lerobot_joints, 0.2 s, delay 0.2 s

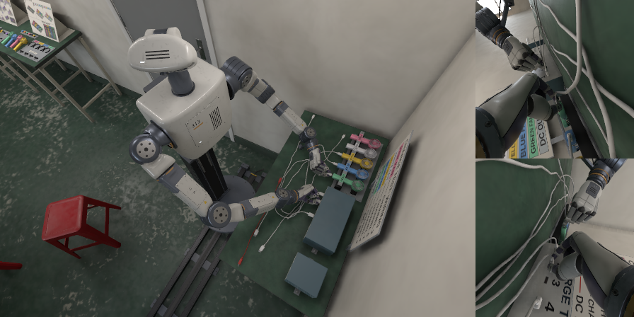R joints 49 0 -100 57 -38 -10 34, 547 197 50, 78 24 -58, -28 96 2, 2, tips 15 35 124, 16 59 125, 6 45 62, -10 43 56, -22 41 51. L joints -12 35 -7 81 -49 27 -1, 506 355 49, 90 16 -40, -18 98 0, 0, tips 16 -38 124, 16 -58 125, 7 -45 63, -10 -43 56, -22 -42 51. Torso joints 858. Base. Camera 647 -280 1214, -41 30 -86, 73 68 -11
{"right_j1.pos": 48.5, "right_j2.pos": -0.4, "right_j3.pos": -100.2, "right_j4.pos": 57.1, "right_j5.pos": -38.3, "right_j6.pos": -9.6, "right_j7.pos": 33.8, "right_grip.pos": 2, "right_thumb_x.pos": 15.2, "right_thumb_y.pos": 34.8, "right_thumb_z.pos": 123.9, "right_index_x.pos": 16.0, "right_index_y.pos": 58.8, "right_index_z.pos": 125.0, "right_middle_x.pos": 6.5, "right_middle_y.pos": 45.0, "right_middle_z.pos": 62.2, "right_ring_x.pos": -10.3, "right_ring_y.pos": 42.7, "right_ring_z.pos": 55.6, "right_little_x.pos": -21.8, "right_little_y.pos": 41.3, "right_little_z.pos": 50.7, "left_j1.pos": -12.0, "left_j2.pos": 35.4, "left_j3.pos": -7.4, "left_j4.pos": 81.2, "left_j5.pos": -49.1, "left_j6.pos": 26.7, "left_j7.pos": -0.6, "left_grip.pos": 0, "left_thumb_x.pos": 16.0, "left_thumb_y.pos": -37.6, "left_thumb_z.pos": 123.6, "left_index_x.pos": 16.0, "left_index_y.pos": -58.3, "left_index_z.pos": 125.4, "left_middle_x.pos": 6.9, "left_middle_y.pos": -44.7, "left_middle_z.pos": 63.1, "left_ring_x.pos": -9.9, "left_ring_y.pos": -42.9, "left_ring_z.pos": 56.1, "left_little_x.pos": -21.7, "left_little_y.pos": -41.6, "left_little_z.pos": 50.9, "t1.pos": 858.4, "forward.pos": 0.0, "left.pos": 0.0, "turn_left.pos": 0.0}

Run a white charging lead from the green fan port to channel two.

{"right_j1.pos": 48.4, "right_j2.pos": -0.5, "right_j3.pos": -100.0, "right_j4.pos": 56.8, "right_j5.pos": -38.5, "right_j6.pos": -9.3, "right_j7.pos": 33.9, "right_grip.pos": 0, "right_thumb_x.pos": 18.8, "right_thumb_y.pos": 69.8, "right_thumb_z.pos": 106.0, "right_index_x.pos": 22.8, "right_index_y.pos": 23.6, "right_index_z.pos": 104.9, "right_middle_x.pos": 6.5, "right_middle_y.pos": 45.1, "right_middle_z.pos": 62.2, "right_ring_x.pos": -10.5, "right_ring_y.pos": 43.0, "right_ring_z.pos": 55.2, "right_little_x.pos": -21.1, "right_little_y.pos": 40.5, "right_little_z.pos": 51.3, "left_j1.pos": -10.2, "left_j2.pos": 35.4, "left_j3.pos": -8.0, "left_j4.pos": 79.7, "left_j5.pos": -49.2, "left_j6.pos": 27.1, "left_j7.pos": -0.4, "left_grip.pos": 0, "left_thumb_x.pos": 20.5, "left_thumb_y.pos": -74.9, "left_thumb_z.pos": 101.9, "left_index_x.pos": 23.7, "left_index_y.pos": -20.4, "left_index_z.pos": 102.7, "left_middle_x.pos": 6.9, "left_middle_y.pos": -44.6, "left_middle_z.pos": 63.0, "left_ring_x.pos": -10.0, "left_ring_y.pos": -43.0, "left_ring_z.pos": 55.9, "left_little_x.pos": -21.7, "left_little_y.pos": -41.7, "left_little_z.pos": 51.7, "t1.pos": 858.5, "forward.pos": 0.0, "left.pos": 0.0, "turn_left.pos": 0.0}
